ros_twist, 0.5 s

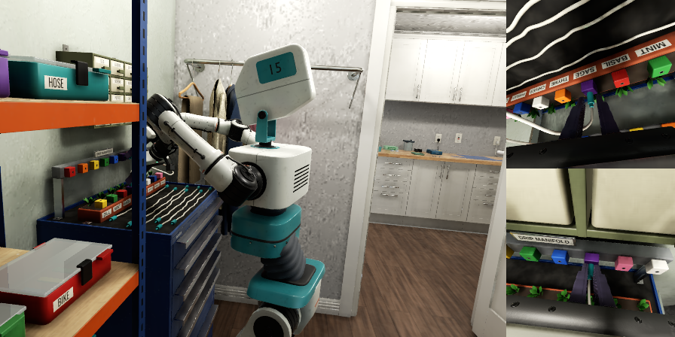R 744 -77 170, 66 26 -71, 29 -95 -9, 12. L 619 38 98, 71 0 -70, 0 100 0, 25. Base. Camera -364 1088 427, 39 -90 -18, -91 -41 6

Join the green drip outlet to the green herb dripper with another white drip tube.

right_twist: {linear: {x: -0.012, y: -0.004, z: 0.013}, angular: {x: 0.00, y: -0.01, z: 0.00}}
right_gripper: {position: 0.025}
left_twist: {linear: {x: -0.014, y: -0.001, z: 0.017}, angular: {x: 0.00, y: 0.00, z: 0.00}}
left_gripper: {position: 0.025}
cmd_vel: {linear: {x: -0.001, y: 0.000}, angular: {z: -0.001}}
